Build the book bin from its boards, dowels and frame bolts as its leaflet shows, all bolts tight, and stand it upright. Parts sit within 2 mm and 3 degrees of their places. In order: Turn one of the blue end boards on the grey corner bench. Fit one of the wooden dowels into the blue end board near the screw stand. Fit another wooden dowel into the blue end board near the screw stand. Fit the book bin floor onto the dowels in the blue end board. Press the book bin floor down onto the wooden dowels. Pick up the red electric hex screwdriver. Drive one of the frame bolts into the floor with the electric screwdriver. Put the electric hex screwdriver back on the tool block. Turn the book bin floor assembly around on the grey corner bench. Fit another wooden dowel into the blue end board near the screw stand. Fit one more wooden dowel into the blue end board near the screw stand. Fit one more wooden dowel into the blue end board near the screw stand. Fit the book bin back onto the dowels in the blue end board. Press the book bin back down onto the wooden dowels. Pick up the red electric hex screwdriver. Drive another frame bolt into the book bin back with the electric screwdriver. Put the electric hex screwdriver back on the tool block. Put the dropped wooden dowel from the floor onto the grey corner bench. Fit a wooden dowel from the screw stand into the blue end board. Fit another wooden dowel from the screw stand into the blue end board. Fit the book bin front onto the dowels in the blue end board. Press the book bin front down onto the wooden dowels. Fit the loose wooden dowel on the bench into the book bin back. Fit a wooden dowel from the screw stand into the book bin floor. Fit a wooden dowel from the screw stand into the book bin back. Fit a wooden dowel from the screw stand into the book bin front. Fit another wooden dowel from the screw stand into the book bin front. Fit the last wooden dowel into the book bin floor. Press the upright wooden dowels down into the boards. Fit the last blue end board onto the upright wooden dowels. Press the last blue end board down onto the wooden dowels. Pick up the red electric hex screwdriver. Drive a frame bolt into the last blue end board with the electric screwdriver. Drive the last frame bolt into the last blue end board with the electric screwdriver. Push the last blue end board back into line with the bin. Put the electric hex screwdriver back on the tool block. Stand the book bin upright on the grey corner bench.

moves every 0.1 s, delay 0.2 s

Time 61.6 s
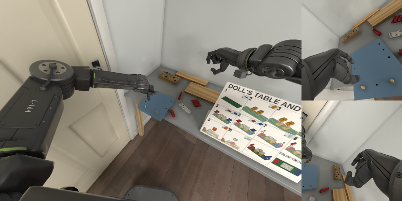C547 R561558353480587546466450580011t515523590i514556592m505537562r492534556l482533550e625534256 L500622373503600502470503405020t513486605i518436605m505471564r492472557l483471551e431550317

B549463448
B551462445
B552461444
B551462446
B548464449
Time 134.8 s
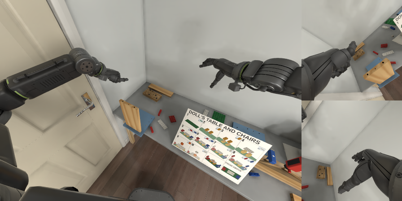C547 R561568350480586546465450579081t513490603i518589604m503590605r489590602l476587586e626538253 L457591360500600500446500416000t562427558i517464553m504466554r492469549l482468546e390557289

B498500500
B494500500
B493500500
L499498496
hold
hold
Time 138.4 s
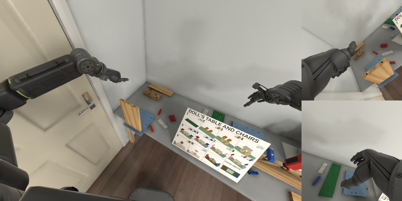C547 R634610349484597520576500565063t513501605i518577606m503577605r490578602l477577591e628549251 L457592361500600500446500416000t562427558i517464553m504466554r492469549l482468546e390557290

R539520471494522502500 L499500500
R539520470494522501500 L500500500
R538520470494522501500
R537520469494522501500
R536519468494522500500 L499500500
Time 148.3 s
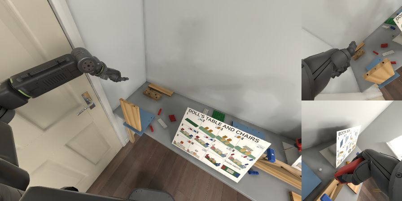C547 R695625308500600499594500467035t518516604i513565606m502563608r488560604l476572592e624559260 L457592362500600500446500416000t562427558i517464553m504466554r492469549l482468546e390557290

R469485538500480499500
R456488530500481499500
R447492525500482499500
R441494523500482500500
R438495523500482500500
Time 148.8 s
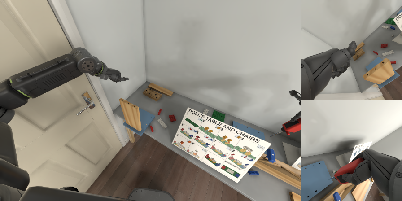C547 R685619327501600498600499496035t518516604i513565606m502563608r488560604l476572592e621556266 L457592362500600500446500416000t562427558i517464553m504466554r492469549l482468546e390557290

R437495523500482501500
R437495523500482501500
R438495522500483501500
R439495522500483500500
R439495522500483500500
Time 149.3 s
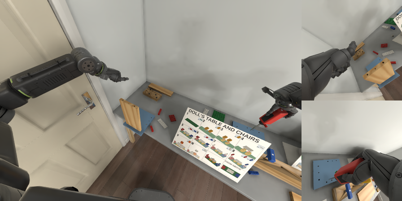C547 R661618336502600498598498520035t518516604i513565606m502563608r488560604l476572592e624551260 L457592362500600500446500416000t562427558i517464553m504466554r492469549l482468546e390557290

R439495522500482501500
R438495523500482501500
R438496522499482501500
R438496522499482500500e487494522
R439496522500483500500e485493524
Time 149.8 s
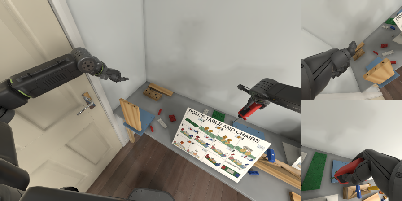C547 R635616346502600499589498545035t518516604i513565606m502563608r488560604l476572592e622549263 L457592362500600500446500416000t562427558i517464553m504466554r492469549l482468546e390557290

R440495522500483500500
R440495522500483500500
R440495522500482500500
R440496522500482500500
R440496522500482500500
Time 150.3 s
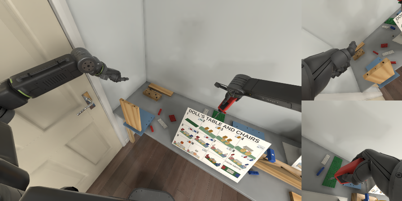C547 R607615358503600499573498569035t518516604i513565606m502563608r488560604l476572592e616547273 L457592362500600500446500416000t562427558i517464553m504466554r492469549l482468546e391557290

R440497522500483500500
R441500522500483500500
R442504521500483500500
R442509521500484501500e466505528
R443514520500484501500
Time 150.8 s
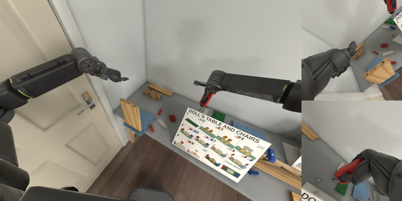C547 R581615368504600499552499585035t518516604i513565606m502563608r488560604l476572592e606547285 L457592362500600500446500416000t562427558i517464553m504466554r492469549l482468546e391557290

R444518520500484500500
R444520520500484500500
R444520520500485500500
R445520520500485500500
R445521519501485500500
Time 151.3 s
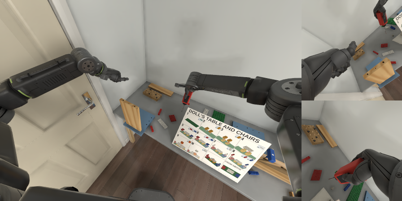C547 R556623377504600499530500595035t518516604i513565606m502563608r488560604l476572592e591551296 L457592362500600500446500416000t562427558i517464553m504466554r492469549l482468546e391557290

R448520518501485500500
R464513512
R482505505501495500500
hold
hold
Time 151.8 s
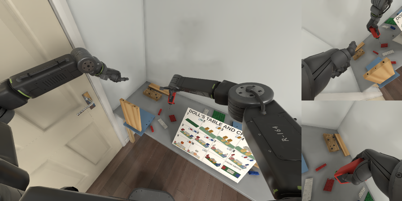C547 R535631385505600499511500599035t518517604i513565606m502563608r488560604l476572592e572560303 L457592362500600500446500416000t562427558i517464553m504466554r492469549l482468546e391557289

hold
hold
hold
R502499498
R503499498
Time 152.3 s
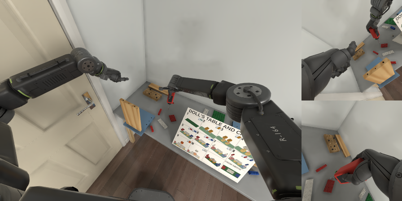C547 R534631385504600500510500600035t518517604i513565606m502563608r488560604l476572592e571560303 L457592362500600500446500416000t562427558i517464553m504466554r492469549l482468546e391557290

hold
hold
hold
hold
hold
B505498503
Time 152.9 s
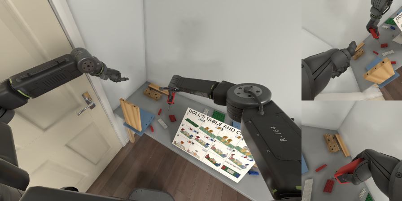C547 R535632385504600500510500600035t518517604i513565606m502563608r488560604l476572592e571561303 L457592362500600500446500416000t562427558i517464553m504466554r492469549l482468546e391557290

B514495509
B524493515
L503501503499500501500 B532490520
B539488525
B544487528
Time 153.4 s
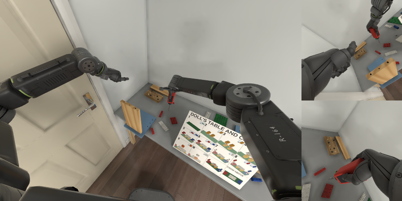C547 R535631387505600500510499600035t518517604i513565606m502563608r488560604l476572592e571561303 L457592363500600500446500416000t562427558i517464553m504466554r492469549l482468546e391557291

B547486530
B548485530
B547486530
B543487528
B537488524
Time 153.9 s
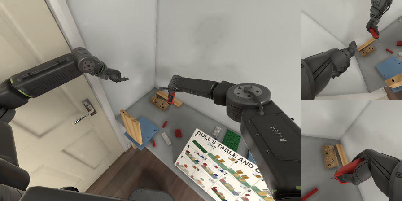C547 R535632385504600500510500600035t518517604i513565606m502563608r488560604l476572592e571561300 L457592362499600500446499416000t562427558i517464553m504466554r492469549l482468546e391557289

B530490519
B522493514
B512497508
hold
hold
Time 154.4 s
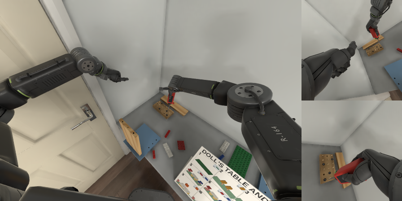C547 R535632385504600500510500600035t518517604i513565606m502563608r488560604l476572592e571560301 L457592361499600499446499416000t562427558i517464553m504466554r492469549l482468546e390557288

hold
hold
hold
hold
hold
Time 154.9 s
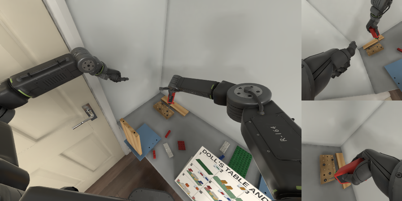C547 R535631386505600500510500600035t518517604i513565606m502563608r488560604l476572592e572561304 L457592362500600500446499416000t562427558i517464553m504466554r492469549l482468546e391557290

hold
hold
hold
hold
hold
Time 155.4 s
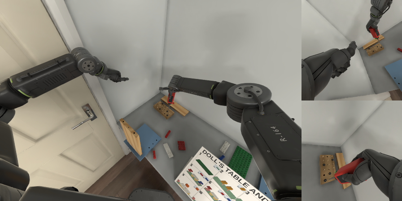C547 R535631385505600500510500600035t518517604i513565606m502563608r488560604l476572592e571561303 L457592362500600500446499416000t562427558i517464553m504466554r492469549l482468546e391557290

R501503498 L508488498506501496500
R500507498 L514476497512502492500
R500511498 L519467497517502489500
R500511498 L520465497518503487500
R501512498 L521466497518503487500
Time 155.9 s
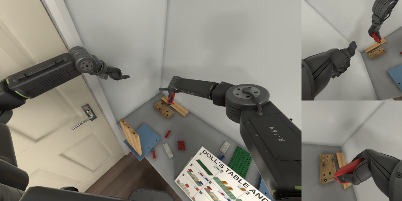C547 R535633385504600500510500600035t518517604i513565606m502563608r488560604l476572592e571561303 L459589362503600505445506417000t562427558i517464553m504466554r492469549l482468546e390557289

R501512499 L521466498518503487500
R500512499 L522467498518503487500
R500511499501499500500 L520468498517503488500
R500507498 L514478497512502491500
L508488497
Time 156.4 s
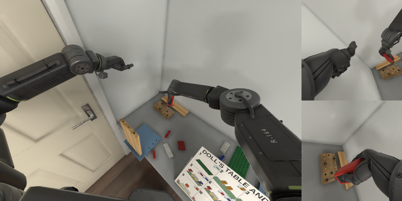C547 R535639386504600500510500600035t518517604i513565606m502563608r488560604l476572592e568565303 L468574363522592531446538425000t562427558i517464553m504466554r492469549l482468546e388557286

R501499498
hold
L501499499
R501499498
R500503497500501499500
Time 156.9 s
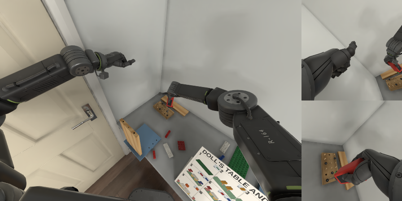C547 R534641386505600501509499600035t518517604i513565606m502563608r488560604l476572592e568567303 L472568363530587540448550431000t562427558i517464553m504466554r492469549l482468546e388558285

R499507496
R499509496500501498500
R500508497
R501507497
R501505498
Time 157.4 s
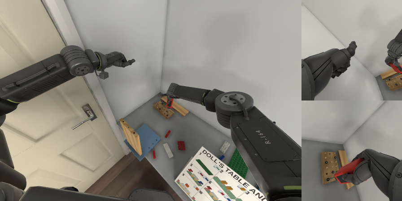C547 R534644386506600500510499599035t518517604i513565606m502563608r488560604l476572592e566569303 L472568363530587540448550431000t562427558i517464553m504466554r492469549l482468546e388558285

R501504498
R501503498
R501502498
R501502498
hold
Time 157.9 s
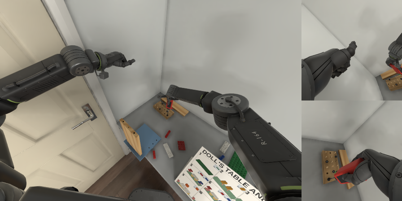C547 R534647386507600500510499599035t518517604i513565606m502563608r488560604l476572592e565571303 L472568363530587540448550431000t562427558i517464553m504466554r492469549l482468546e388558285

R501502498
hold
hold
R501498498
R501494498
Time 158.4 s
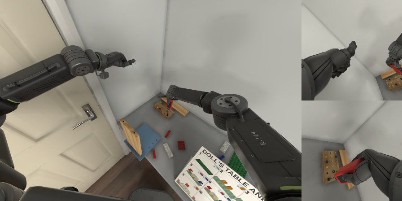C547 R534647386507600501510499599035t518517604i513565606m502563608r488560604l476572592e564571303 L472568363530587540448550431000t562427558i517464553m504466554r492469549l482468546e388558286

R501488498
R501483498
R501478497
R501475497
R501473497
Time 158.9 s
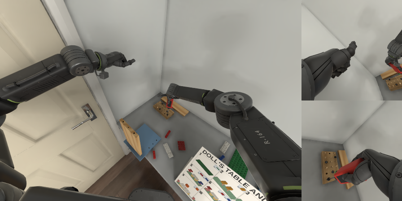C547 R534644385507600500510499599035t518517604i513565606m502563608r488560604l476572592e566569303 L472568363530587540448550430000t562427558i517464553m504466554r492469549l482468546e388558285

R501473498
R501480498
hold
hold
hold
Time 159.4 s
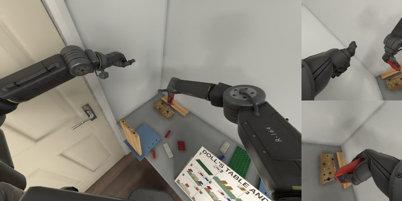C547 R534634385507600500510499599035t518517604i513565606m502563608r488560604l476572592e570562303 L472568363530587540448550431000t562427558i517464553m504466554r492469549l482468546e388558285

hold
R501478498
R501462498
R501464498
R500479498
hold
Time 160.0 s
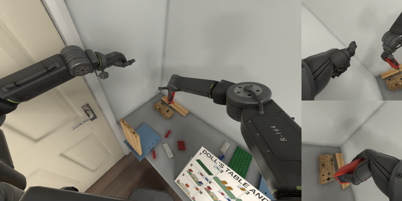C547 R534628385507600500510499599035t518517604i513565606m502563608r488560604l476572592e571559303 L472568363530587540448550431000t562427558i517464553m504466554r492469549l482468546e388558285

hold
hold
hold
B495502499
B486505496
